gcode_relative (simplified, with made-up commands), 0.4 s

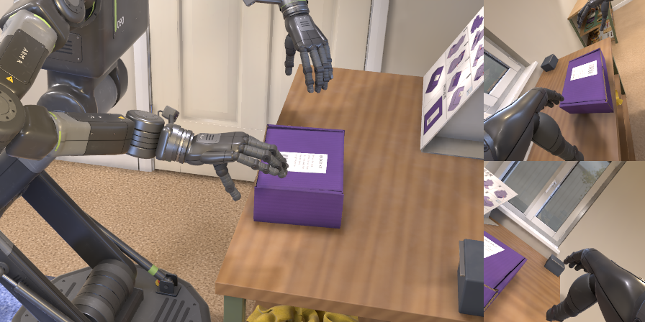R 429 -266 912, 63 8 -77, 76 10 64, 91, tips 15 -6 124, 21 100 126, 4 99 126, -13 100 121, -28 99 105. L 427 160 923, 5 -6 -100, -61 79 -8, 96, tips 15 12 123, 21 -105 124, 4 -107 125, -12 -107 122, -28 -103 103. Base. Camera 678 -1459 1662, -20 84 -50, 97 24 2

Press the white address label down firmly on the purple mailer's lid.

M2
